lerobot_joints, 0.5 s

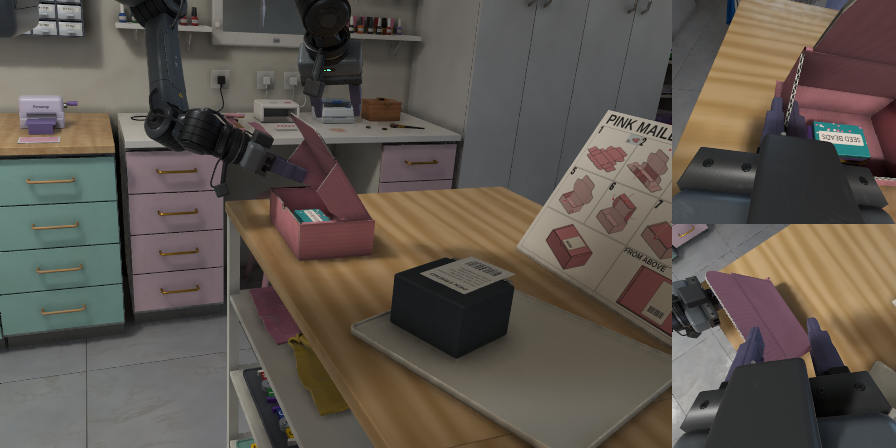R joints 112 16 -126 103 -22 -5 109, 539 68 1117, 34 54 -77, 91 -41 11, 53. L joints 70 44 -138 108 62 -56 69, 520 227 957, 92 -2 -40, -2 -100 -1, 6. Torso joints 531. Base. Camera 202 -924 1276, 31 89 -33, 95 -31 6
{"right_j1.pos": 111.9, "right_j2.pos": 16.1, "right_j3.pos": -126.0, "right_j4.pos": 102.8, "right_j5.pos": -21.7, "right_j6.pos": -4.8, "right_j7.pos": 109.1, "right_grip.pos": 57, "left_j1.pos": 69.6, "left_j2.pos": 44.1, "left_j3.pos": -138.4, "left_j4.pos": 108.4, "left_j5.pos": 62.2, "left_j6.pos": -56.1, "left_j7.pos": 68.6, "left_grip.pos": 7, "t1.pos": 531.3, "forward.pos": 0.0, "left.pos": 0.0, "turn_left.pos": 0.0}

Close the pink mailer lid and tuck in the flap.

{"right_j1.pos": 107.6, "right_j2.pos": -3.3, "right_j3.pos": -126.8, "right_j4.pos": 73.5, "right_j5.pos": -24.0, "right_j6.pos": 28.6, "right_j7.pos": 94.8, "right_grip.pos": 57, "left_j1.pos": 69.4, "left_j2.pos": 43.7, "left_j3.pos": -138.4, "left_j4.pos": 108.2, "left_j5.pos": 62.9, "left_j6.pos": -56.2, "left_j7.pos": 68.3, "left_grip.pos": 5, "t1.pos": 531.2, "forward.pos": 0.0, "left.pos": -0.2, "turn_left.pos": 0.0}
